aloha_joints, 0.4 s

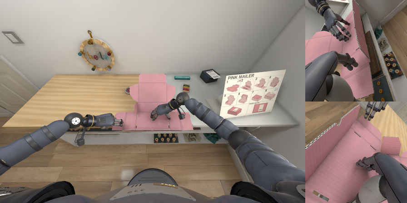R joints 40 29 -54 87 77 -68 -54, 488 -60 14, 1 2 -100, -2 100 2, 96, tips 15 -12 123, 21 104 125, 3 111 123, -13 108 121, -28 105 102. L joints 9 67 -36 113 91 -38 -65, 421 246 37, 27 -8 -96, -21 97 -14, 80, tips 15 1 124, 23 -94 125, 6 -95 125, -10 -40 66, -21 -39 59. Torso joints 724. Base. Head 0 50. Camera 124 1 632, 64 0 -76, 0 -100 0
[0.163, 1.176, -0.622, 1.967, 1.589, -0.670, -1.135, 0.83, 0.015, 0.001, 0.124, 0.023, -0.094, 0.125, 0.006, -0.095, 0.125, -0.010, -0.040, 0.066, -0.021, -0.039, 0.059, 0.694, 0.503, -0.939, 1.525, 1.339, -1.181, -0.935, 1.00, 0.015, -0.012, 0.123, 0.021, 0.104, 0.125, 0.003, 0.111, 0.123, -0.013, 0.108, 0.121, -0.028, 0.105, 0.102, 0.724, 0.000, 0.000, 0.000, 0.001, 0.873]

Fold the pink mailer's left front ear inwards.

[-0.138, 1.369, -0.627, 2.148, 1.342, -0.310, -1.126, 0.83, 0.014, 0.001, 0.124, 0.023, -0.094, 0.125, 0.006, -0.094, 0.125, -0.010, -0.040, 0.067, -0.021, -0.039, 0.059, 0.693, 0.494, -0.955, 1.498, 1.324, -1.186, -0.940, 1.00, 0.016, -0.012, 0.123, 0.021, 0.105, 0.124, 0.004, 0.107, 0.125, -0.013, 0.107, 0.122, -0.028, 0.106, 0.101, 0.723, 0.000, 0.000, 0.000, 0.003, 0.872]
